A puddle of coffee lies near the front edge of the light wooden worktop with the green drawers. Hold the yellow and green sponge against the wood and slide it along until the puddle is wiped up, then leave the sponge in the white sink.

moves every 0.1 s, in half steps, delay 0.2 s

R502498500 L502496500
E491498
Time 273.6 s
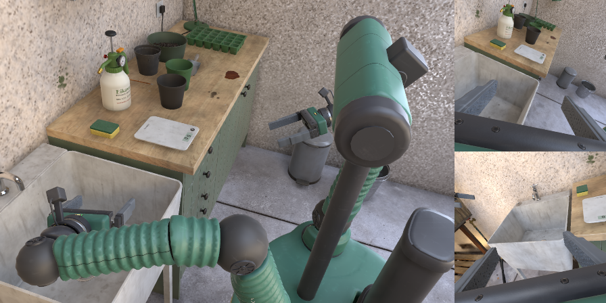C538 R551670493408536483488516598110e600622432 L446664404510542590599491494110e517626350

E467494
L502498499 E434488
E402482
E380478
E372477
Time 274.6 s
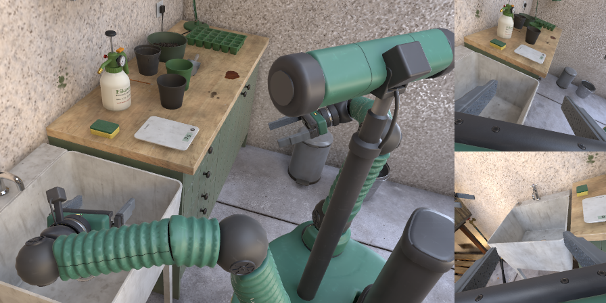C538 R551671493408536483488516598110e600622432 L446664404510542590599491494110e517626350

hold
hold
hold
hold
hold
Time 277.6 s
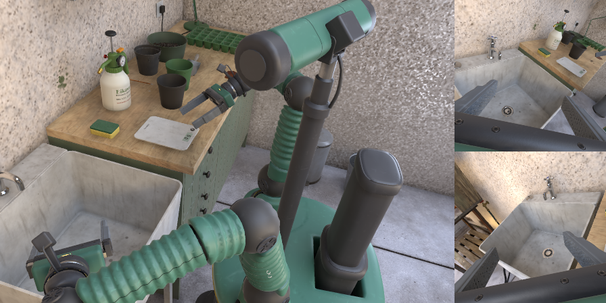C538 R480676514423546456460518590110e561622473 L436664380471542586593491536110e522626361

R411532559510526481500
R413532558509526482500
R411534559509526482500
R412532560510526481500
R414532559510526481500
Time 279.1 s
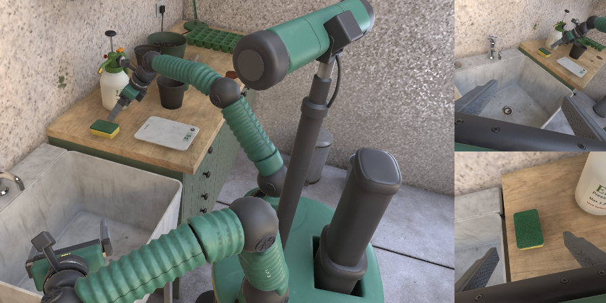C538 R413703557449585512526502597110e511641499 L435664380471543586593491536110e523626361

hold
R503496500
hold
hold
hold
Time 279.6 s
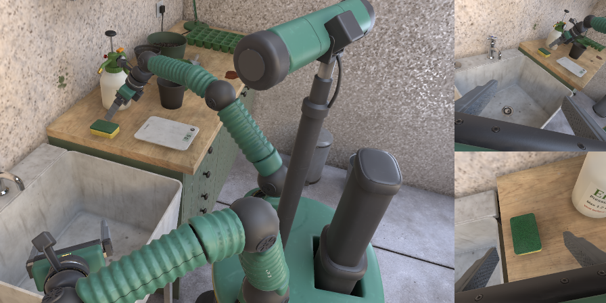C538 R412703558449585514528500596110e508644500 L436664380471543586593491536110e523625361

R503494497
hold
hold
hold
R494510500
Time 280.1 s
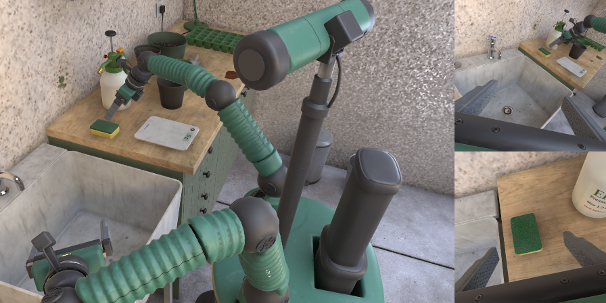C538 R412703558449585514528500596110e508644500 L436664380471543586593491536110e523626361

R486524499
R476542499
R467552501
R463558500500502500500
R466556500
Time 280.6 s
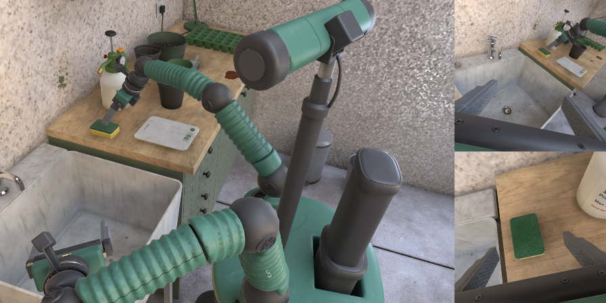C538 R408710558450585514528500596110e505646501 L436664380471543586593491536110e523626361

R472544500
R480534501
R484526503
R488520505
R494510502
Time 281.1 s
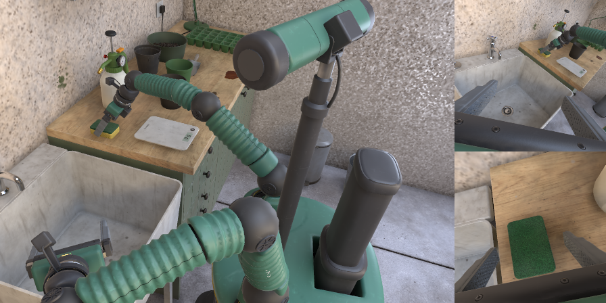C538 R400723558450585515528500596110e498656503 L436664380471543586593491536110e523625361

hold
hold
hold
hold
R503498500500500500460
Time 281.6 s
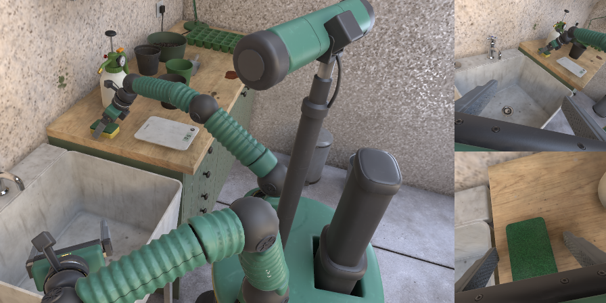C538 R398725559450585515528500596110e496659504 L436664380471543586593491536110e523625361

R503498500500500500460
R503496500500500500460
R502496499500500500460
R502496499500500500471
hold
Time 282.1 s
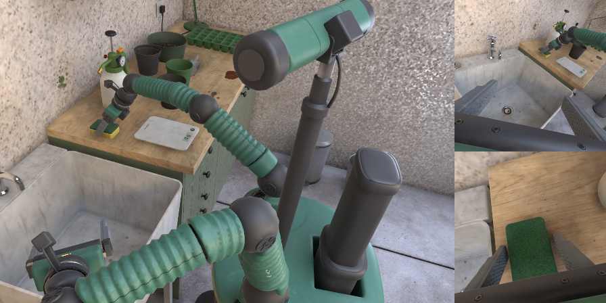C538 R398725559450585515528500596070e496659504 L436664380471543586593491536110e523626361

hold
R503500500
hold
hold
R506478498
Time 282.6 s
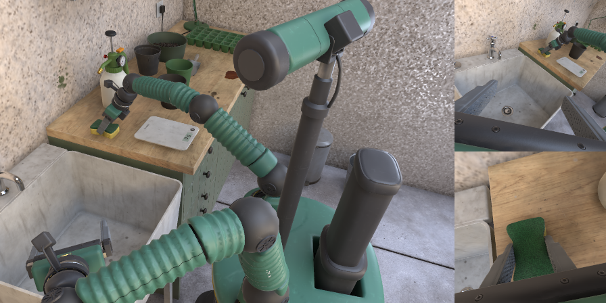C538 R398725559450585515528500596049e496659504 L436664380471542586593491536110e523625361

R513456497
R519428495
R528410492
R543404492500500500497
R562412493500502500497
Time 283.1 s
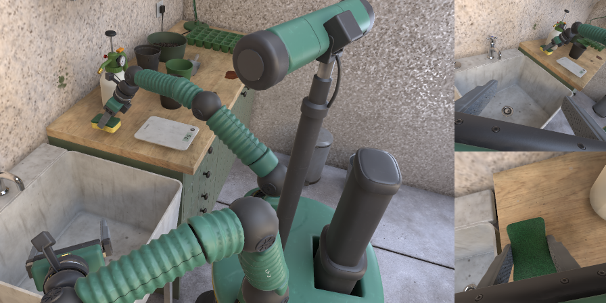C538 R401715558450585515528500596057e498655503 L435664380471543586593491536110e523626361

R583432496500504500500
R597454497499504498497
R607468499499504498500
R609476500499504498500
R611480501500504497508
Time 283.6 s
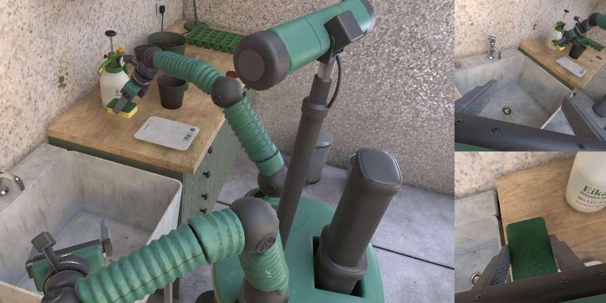C538 R420698557450585516531500595064e512639497 L436664380471542586593491536110e523626361

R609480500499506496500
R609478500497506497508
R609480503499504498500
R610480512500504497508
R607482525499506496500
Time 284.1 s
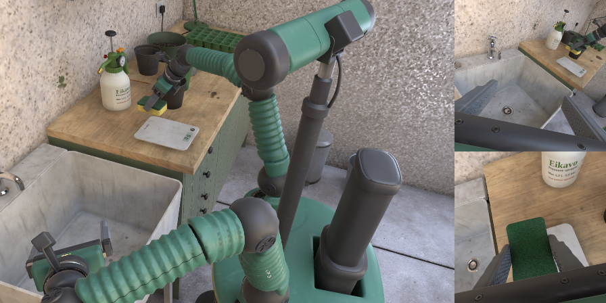C538 R448692557451585518535500594061e533626489 L436664380471542586593491536110e522626361

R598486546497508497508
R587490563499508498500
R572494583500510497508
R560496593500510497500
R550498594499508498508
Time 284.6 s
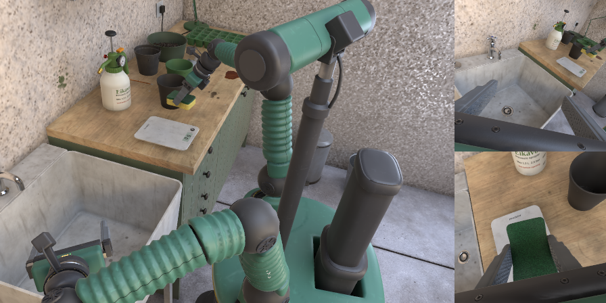C538 R473689568453586520541501591057e545623486 L436664380471542586593491536110e522626360

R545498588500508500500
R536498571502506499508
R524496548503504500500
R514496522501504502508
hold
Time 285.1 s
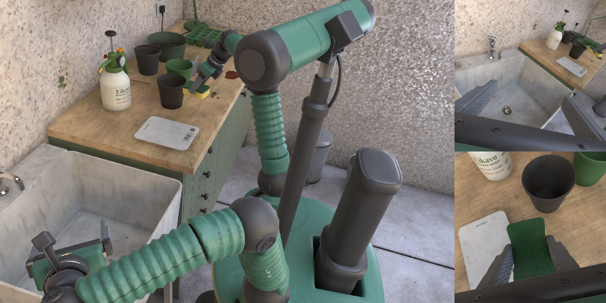C538 R485689589456587522546500589054e537628498 L436664380471543586593491536110e522626360

R502496499502500499508
hold
R502498499500500500508
B500499500
R503496497500500500508 B500494499
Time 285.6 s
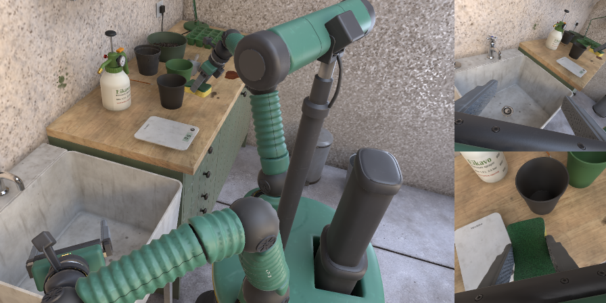C538 R485689591457587524547500588052e537628500 L436664380471543586593491536110e522626361

B499486498
B498478498
B497471497
B497465496
B497459495
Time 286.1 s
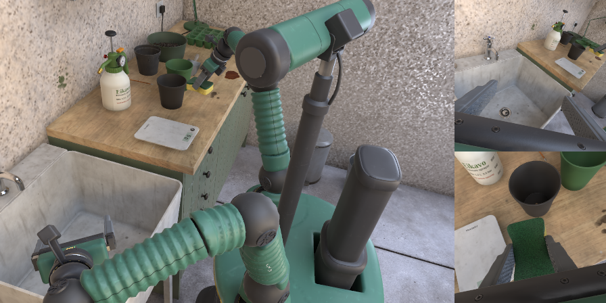C538 R488688597457587524548499588051e538628506 L437665386472542586593490535110e523626366

R501500504 B496454494
B495449493
B495444492
B495440492
B495436492
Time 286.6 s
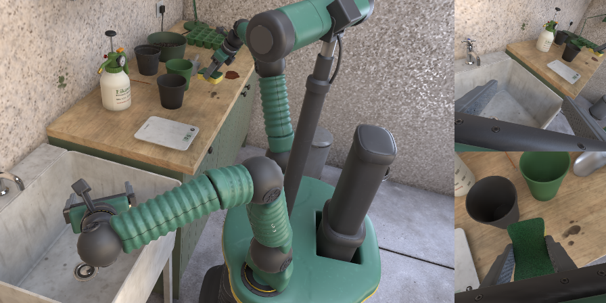C538 R498688624458587525550500587051e545629530 L442664415474542587594491533110e528625390

R503500503 B494433492
B494431491
B494431491
B494430491
B494430491
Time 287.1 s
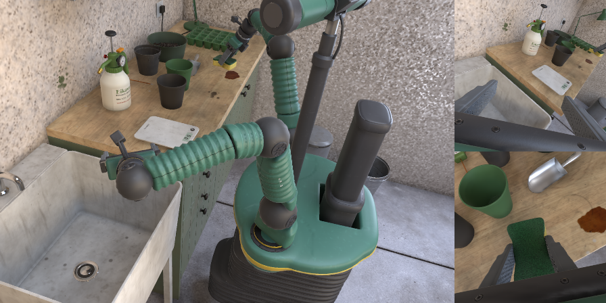C538 R514689663458587526553500585051e558628565 L451664455477542587595491530110e535626426

B494432491
B494434491
B495436492
B495439492
B495443492
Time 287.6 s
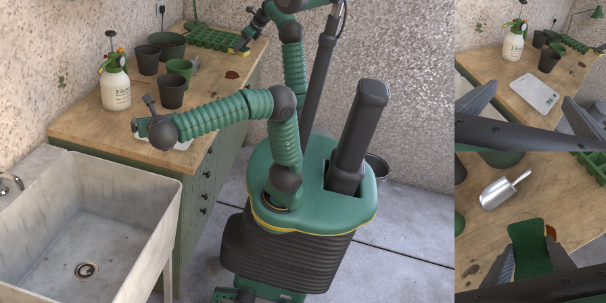C538 R531689702459587527556500583051e572628602 L461664497480543588596491527110e545626465

B495447493
B496453494
B497459495
B497465496
B497471496
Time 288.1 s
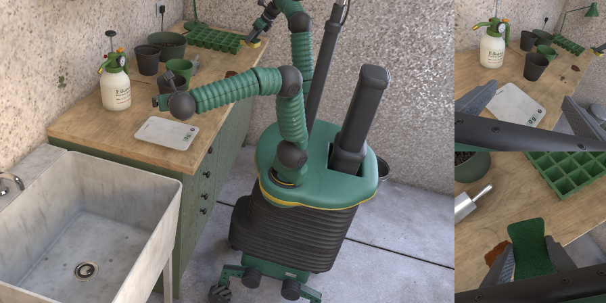C538 R546689732460587528558500581051e584628632 L470664529482543589597491524110e553626495

B498478497
B499485498
B500492499
hold
hold
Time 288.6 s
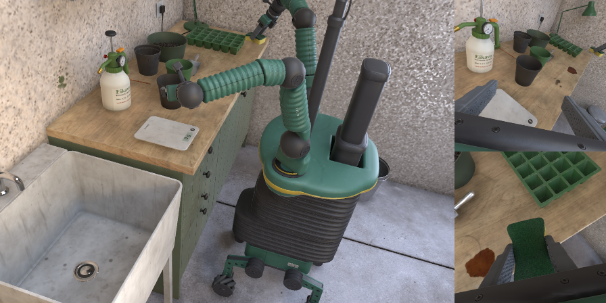C538 R552689744460587529559500581051e590628646 L475664542483543589597491523110e557626509

hold
hold
hold
hold
hold
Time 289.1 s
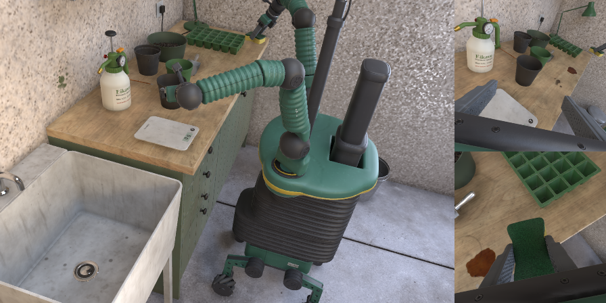C538 R552688744460587529559500581051e590628646 L474664541483542589597491523110e557626510

hold
hold
R491512492500498500500
R478532485501494501500
R462556476501490501500
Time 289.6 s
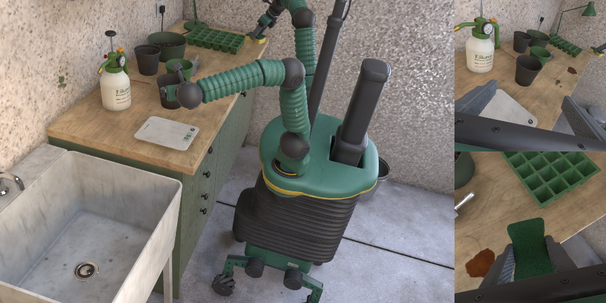C538 R552689744460587529559500581051e590628647 L474664542483543589597491523110e558626510

R452570470501488501500
R447580466502488504500
R446582464502486504500
R450576468502486504500
R458566472501490501500
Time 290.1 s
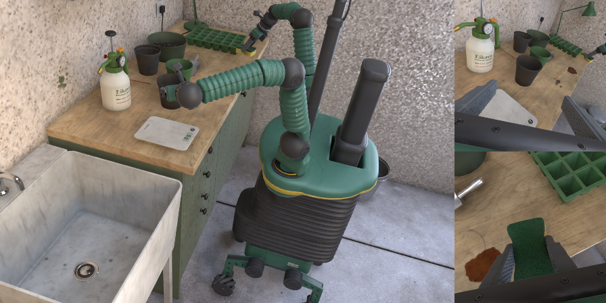C538 R540707737456586526551500586051e588628646 L474664542483543589597491523110e558626510

R472550477501494501500
R485538481
R494530483
R496526483500498500500
R496518475
